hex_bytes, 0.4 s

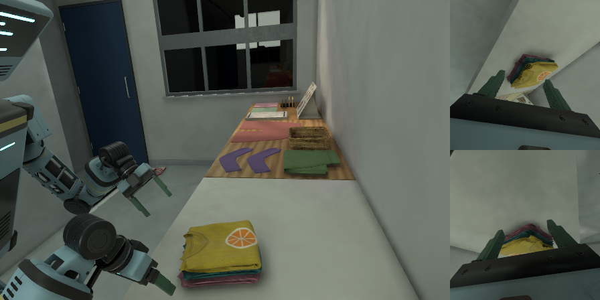R -195 472 507, 35 87 34, -84 13 52, 88. L -243 419 783, 63 72 -31, 78 -56 29, 80. Base. Camera 556, -2 31 95, 100 7 0

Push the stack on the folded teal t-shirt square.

8167C263D8507D56F319982B82170286888F6CA224800800800
